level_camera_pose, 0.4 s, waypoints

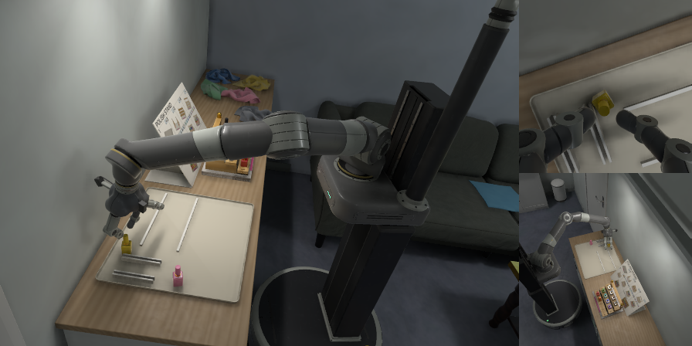R -296 796 791, -13 98 12, 45 -4 89, 23, tips 0 -24 175, 30 125 157, 0 22 178, -30 125 157. Base. Camera 1687, 8 57 82, 99 -13 0
R426699448487598512545496589023t500500500i500500500m500500500r500500500 B500500500

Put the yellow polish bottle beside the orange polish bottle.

R426707448487598512545496589024r500500499
